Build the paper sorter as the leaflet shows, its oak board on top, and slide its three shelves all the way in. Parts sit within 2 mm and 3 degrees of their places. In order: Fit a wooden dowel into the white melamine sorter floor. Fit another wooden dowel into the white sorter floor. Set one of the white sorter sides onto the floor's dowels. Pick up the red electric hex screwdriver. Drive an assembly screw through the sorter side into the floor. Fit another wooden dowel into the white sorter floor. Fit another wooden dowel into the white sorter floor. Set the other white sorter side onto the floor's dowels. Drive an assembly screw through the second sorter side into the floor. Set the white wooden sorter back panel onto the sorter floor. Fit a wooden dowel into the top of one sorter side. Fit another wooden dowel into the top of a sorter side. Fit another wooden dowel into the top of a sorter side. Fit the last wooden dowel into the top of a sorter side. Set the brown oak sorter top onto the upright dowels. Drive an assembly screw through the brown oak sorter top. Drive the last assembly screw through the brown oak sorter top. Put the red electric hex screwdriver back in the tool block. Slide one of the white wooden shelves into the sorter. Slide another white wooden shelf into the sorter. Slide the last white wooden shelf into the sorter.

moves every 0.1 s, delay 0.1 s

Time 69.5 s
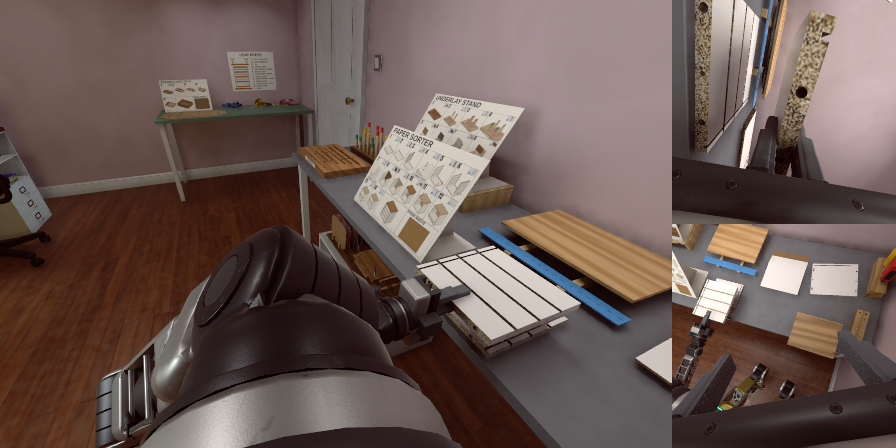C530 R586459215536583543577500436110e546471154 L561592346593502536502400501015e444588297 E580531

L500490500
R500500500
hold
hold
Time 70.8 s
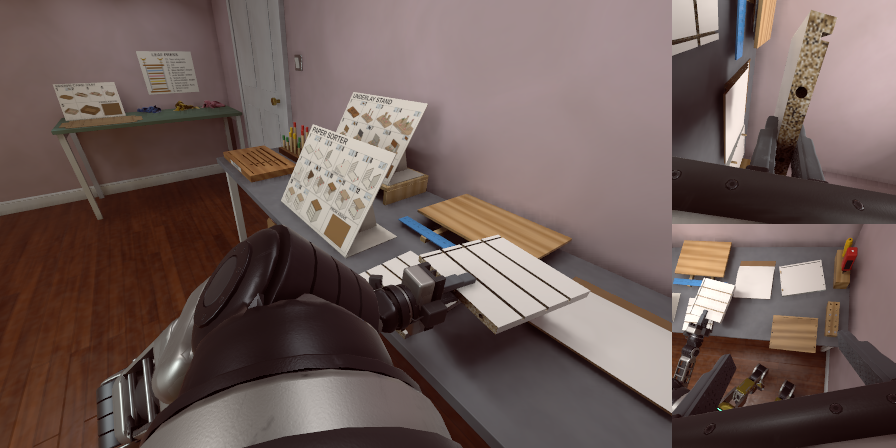C530 R587458215536583543577500436110e546471155 L562587345593501536501400501015e444589297 E580531

B528498437
L499498500501500499500 B524498447
B518499459
B511500474
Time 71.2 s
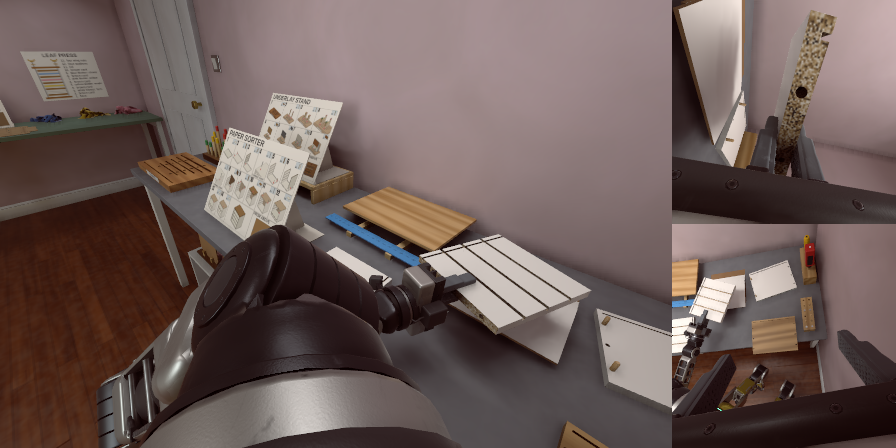C530 R587458215536583543577500436110e546471155 L562587345593501536500400500015e444589297 E579531

L498498500
R498500501 L497498501
hold
L500499500
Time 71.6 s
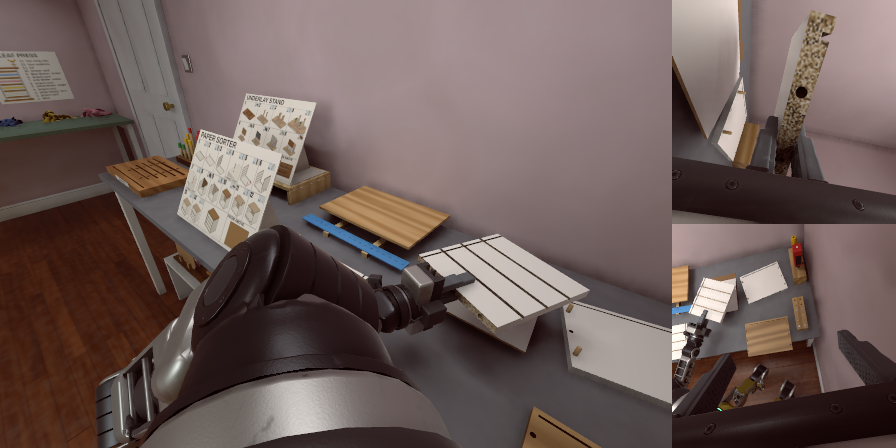C530 R587458215536583543577500436110e546471155 L561586346593501536501400500015e444589297 E579531

hold
hold
hold
L500499500 E493499
E470497
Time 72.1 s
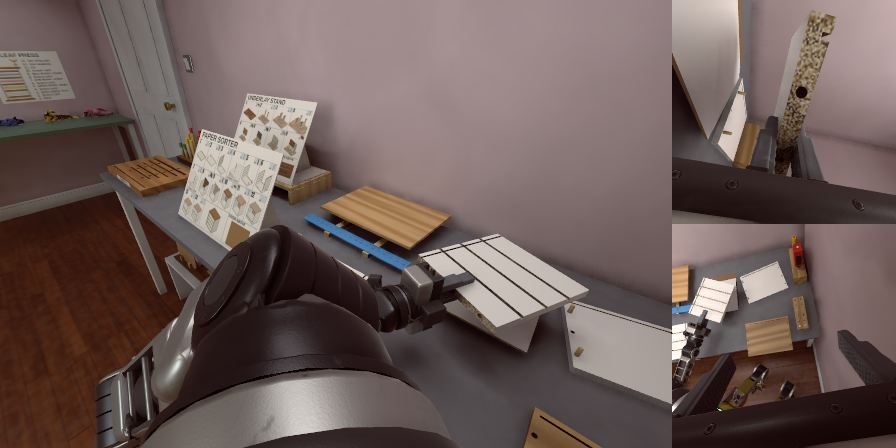C530 R587458215536583543577500436110e546471155 L561587346593501536501400500015e444588298 E580531

E436495
E403492
E379490
E371489
